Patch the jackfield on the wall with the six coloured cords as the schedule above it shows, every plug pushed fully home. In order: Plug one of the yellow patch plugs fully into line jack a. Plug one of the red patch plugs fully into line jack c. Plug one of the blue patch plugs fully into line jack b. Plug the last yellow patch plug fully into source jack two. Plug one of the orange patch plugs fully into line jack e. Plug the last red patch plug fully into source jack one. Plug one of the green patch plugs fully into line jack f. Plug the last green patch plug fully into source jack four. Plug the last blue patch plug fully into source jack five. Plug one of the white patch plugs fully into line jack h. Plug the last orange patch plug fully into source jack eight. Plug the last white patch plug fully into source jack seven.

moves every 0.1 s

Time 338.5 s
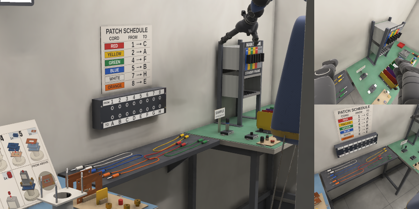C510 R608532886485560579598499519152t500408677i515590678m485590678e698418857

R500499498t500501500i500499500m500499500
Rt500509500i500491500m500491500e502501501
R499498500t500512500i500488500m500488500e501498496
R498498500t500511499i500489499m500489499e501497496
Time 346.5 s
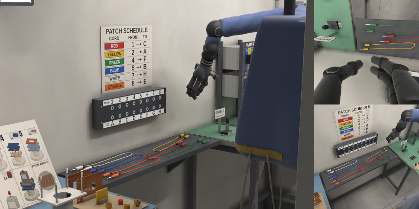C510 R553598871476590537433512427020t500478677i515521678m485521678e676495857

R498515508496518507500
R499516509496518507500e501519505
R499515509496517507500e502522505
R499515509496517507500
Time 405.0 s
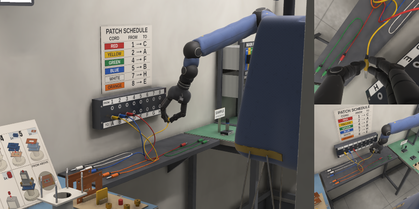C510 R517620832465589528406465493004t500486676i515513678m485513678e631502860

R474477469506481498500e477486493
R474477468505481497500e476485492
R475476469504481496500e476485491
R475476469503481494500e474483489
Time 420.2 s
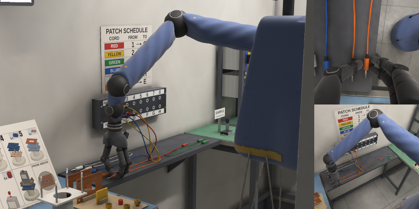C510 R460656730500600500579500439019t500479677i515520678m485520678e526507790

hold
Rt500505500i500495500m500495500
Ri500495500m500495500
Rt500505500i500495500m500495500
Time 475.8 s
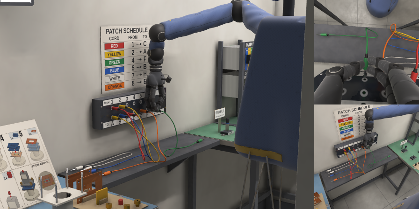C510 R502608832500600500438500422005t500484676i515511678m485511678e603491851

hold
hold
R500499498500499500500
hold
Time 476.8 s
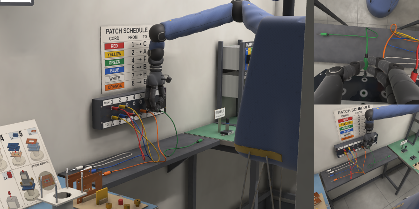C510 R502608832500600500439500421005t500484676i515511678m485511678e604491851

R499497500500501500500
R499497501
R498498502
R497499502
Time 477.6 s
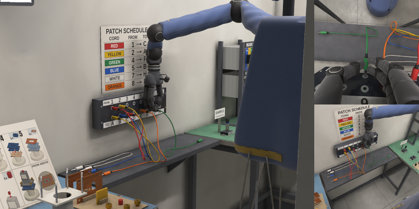C510 R499608834500600500438500421005t500484676i515511678m485511678e602491850

R497498502
R497498502
R496498502
R495498502
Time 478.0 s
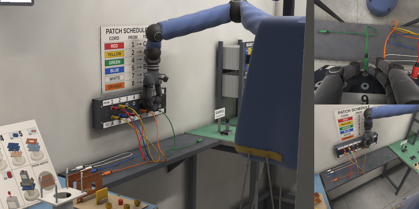C510 R498608835500600500438500421005t500484676i515511677m485511678e601491850

R495498503
R496498502
hold
R499498500
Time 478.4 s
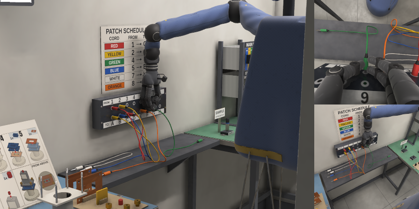C510 R497608836500600500438500421005t500484676i515511678m485511678e600492850

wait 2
R500498499t500515494i500488495m500487495
R501498499500500500500t500501500i500499500m500499500
R502498498t500499500i500501500m500501500
Rt500498500i500502500m500502500
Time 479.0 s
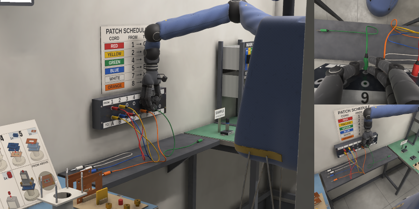C510 R497608836500600500438500421008t500483677i515513678m485513678e600491850

R502499497t500497499i500503499m500503499
R503499496t500495499i500507499m500507499
R505500495t500495500i500507500m500507500
R505500494t500498501i500505501
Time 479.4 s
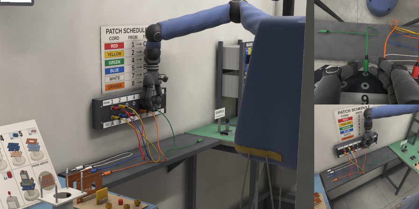C510 R498608835500600500438500421018t500478676i515519677m485519678e601492850

R506501494m500502501
R505500494
R503500496
Re498499499
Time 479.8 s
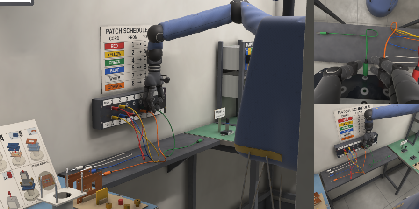C510 R500609833500600500438500421021t500478677i515521678m485521678e602492851

hold
hold
Rt500505500i500495500m500495500
Ri500494500m500494500
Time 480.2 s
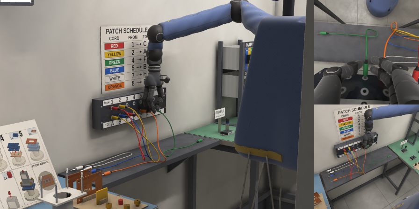C510 R500609833500600500438500421019t500479677i515520678m485520679e602491850

Rt500506500i500494500m500494500
Rt500503500i500494500m500494500
Rt500500499i500494500m500499500
Rt500500499i500494499m500499499
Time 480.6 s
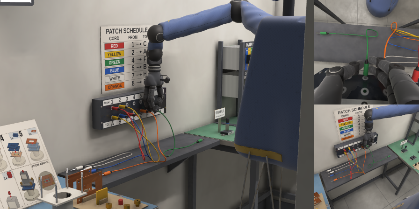C510 R500609833500600500438500421010t500482677i515513679m485516679e602491850

Ri500494500
Rt500514495i500492496m500489496
Rt500525489i500483492m500480492
Rt500533483i500477487m500474488
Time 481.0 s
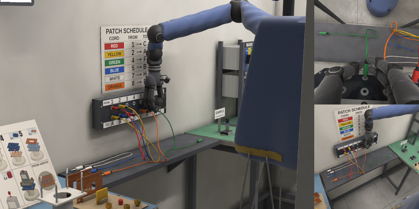C510 R500609833500600500438500421006t500483676i515510678m485514678e602491850

R500498499t500532483
R498498500
R495498502
R492499505
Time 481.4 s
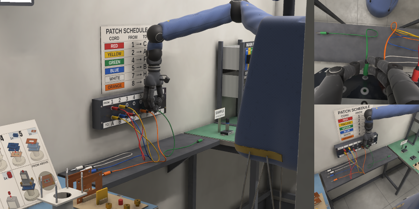C510 R500609834501600499438500421005t500484676i515510678m485513678e602491850

R491499506
R491499506
R493498504
R495498503
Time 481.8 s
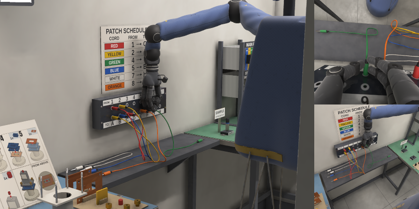C510 R498609835501600499438500421005t500484676i515510678m485513678e600492850

hold
hold
R496499502t500528485i500480489m500477489
R497499501t500515493i500492495m500489495
R498499500t500499499i500506499m500503499
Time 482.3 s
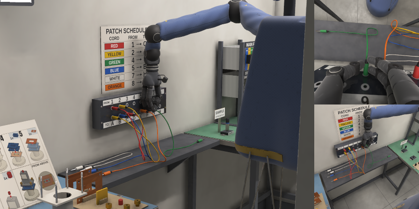C510 R498609835501600499438500421006t500484676i515511678m485514678e600492850

R499498500t500494500i500511500m500507500
R499498499t500493501i500511501m500508501
R502498496t500494501m500506501
R505494494t500498500i500503500m500502500
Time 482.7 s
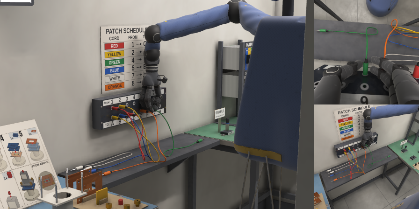C510 R498609835500600500438500421022t500477677i515522678m485522678e600492850

R509488494
R516483492503503503500i500499500
R523481491505506506500
R530485497506509509500e546496512
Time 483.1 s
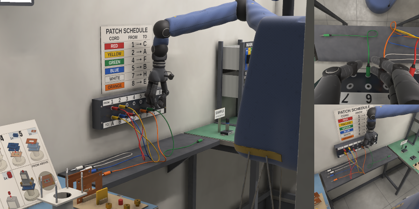C510 R505602833494600505434500425021t500477676i515521678m485521678e609489852

R533492504508511512500
R532502510508512512500
R530507514507512512500
R529510516506513512500
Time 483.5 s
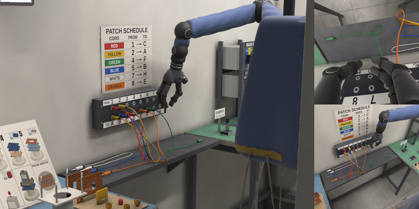C510 R518604838478596518422494438021t500477676i515521678m485521678e631492857

R529510516506514511500e546517509
R529510516505515511500e542516506
R528508515503515510500
R529509515501517508500
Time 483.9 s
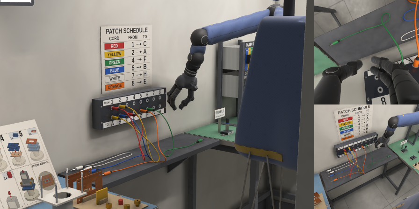C510 R531608846469590530411484456021t500477676i515521678m485521678e649499860

R528510516499517507500
R527510516498517506500
R527510517497518504500e529514501
R527511516496518504500e526512499
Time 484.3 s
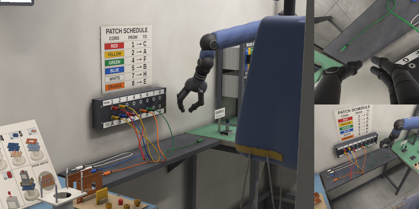C510 R542613854470589534405475482021t500477676i515521678m485521678e662505861

R526512516495518504500e528514499
R526513516494518503500e527516499
R525513516493517502500e522513498
R525515515492517501500
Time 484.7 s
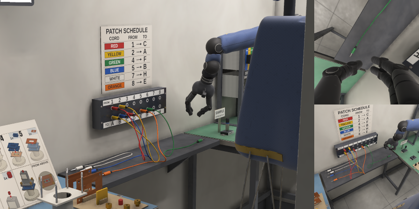C510 R553620861475591532405471509021t500477676i515521678m485521678e673510861

R524516515491516500500
R524518515490516500500
R522518514489515500500
R517520512488515500500
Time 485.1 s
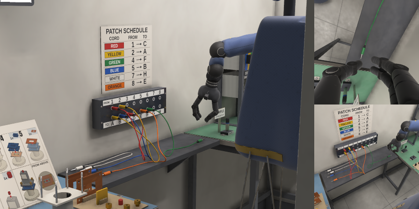C510 R564628868482596522410474536021t500477676i515521678m485521678e681516860

R510519509489514500500
R504515505491512500500e498505501
R500509502494508500500e498502501
R499502499497504500500e498501501
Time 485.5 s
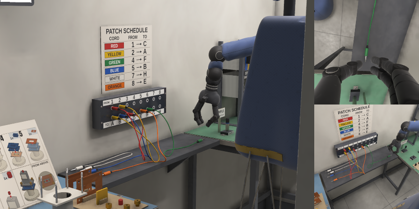C510 R565635870484598513417480552021t500477676i515521678m485521678e681518860

hold
hold
R501499499
hold
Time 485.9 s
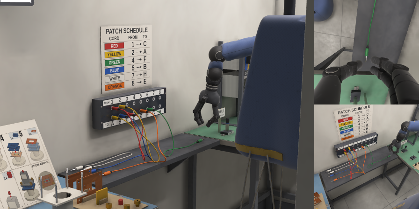C510 R565635870484598513417480552021t500477676i515521678m485521678e681518860

hold
hold
R495510498498501498500
R490522499495502495500
R487531499494502493500
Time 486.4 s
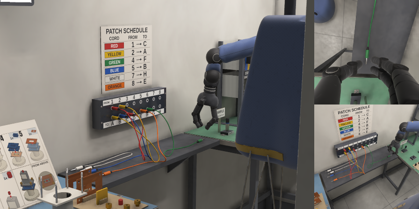C510 R563640870488599510417485554021t500477676i515521678m485521678e674519862

R488531499494502493500e460505507
R492527499494502494500e465505505
R495521499495502494500e469506504
R497516499497501496500e477505502
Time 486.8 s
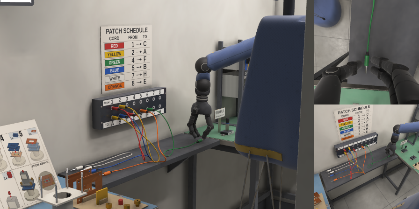C510 R560652870498600501418498557021t500477676i515521678m485521678e659521864

R498511499e486505501
R499506499e496506501
R500503499500501500500
hold
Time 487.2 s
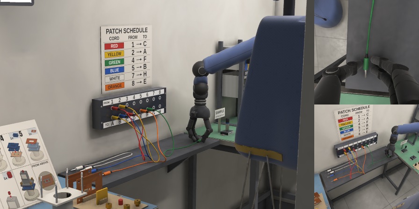C510 R559656870500600500419500558021t500477676i515521678m485521678e656522864

R500501498500500500500
hold
Rt500500501
Rt500503500i500496500m500497500
Rt500504500m500496500
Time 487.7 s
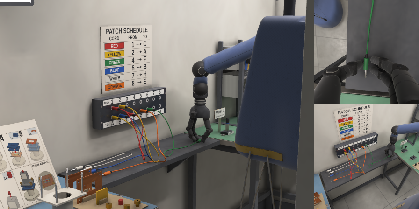C510 R559656870500600500418500558019t500478676i515519678m485520678e655522864

Rt500504500i500495500
Rt500504500i500495500m500496500
Rt500505500i500495500m500496500
Ri500495500m500496500
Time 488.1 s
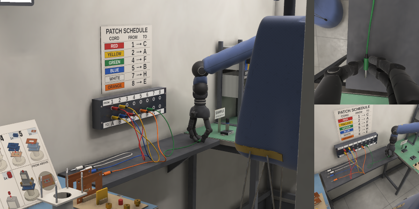C510 R559656870500600499418501558012t500480677i515514678m485515678e655522864

Rt500506500i500495500m500496500
Rt500506500i500495500m500496501
Rt500501499i500500499m500496500
Rt500508497i500495498m500496498
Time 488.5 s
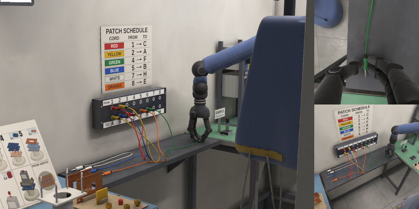C510 R559656870500600499418501558009t500480677i515512678m485512679e655522864

Rt500520491i500486494m500488494
Rt500531485i500478490m500480490
Rt500533482i500476488m500478488
Rt500531483
